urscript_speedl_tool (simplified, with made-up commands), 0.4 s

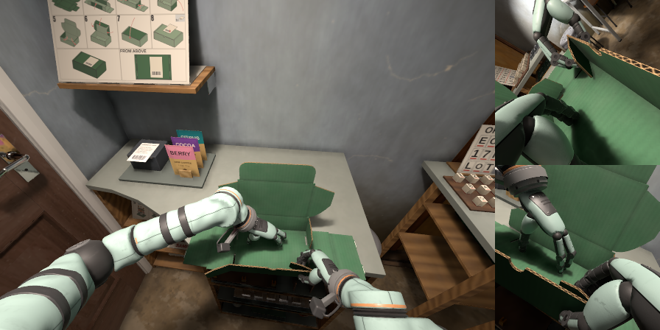R 124 532 204, -41 90 12, 9 -9 99, 16, tips 13 27 104, 18 55 105, 4 55 105. L 39 554 293, 2 99 13, -100 1 6, 76, tips 13 4 104, 18 -84 105, 3 -85 105. Base. Head 8 34. Camera 1368, -1 66 75, 100 2 0

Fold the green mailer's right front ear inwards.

right: speedl(in_tool([0.001, 0.000, -0.001, 0.00, 0.00, 0.00]), a=5)
right: rq_move(227)
right: set_thumb([0.000, 0.006, -0.002])
right: set_index([0.000, -0.004, -0.002])
right: set_middle([0.000, -0.006, 0.000])
left: speedl(in_tool([0.000, 0.000, 0.000, 0.00, 0.00, 0.00]), a=5)
left: rq_move(62)
left: set_thumb([0.000, 0.000, 0.000])
left: set_index([0.000, 0.000, 0.000])
left: set_middle([0.000, 0.005, -0.001])
set_base([0.000, 0.000, 0.000])
set_head([0.00, 0.00])
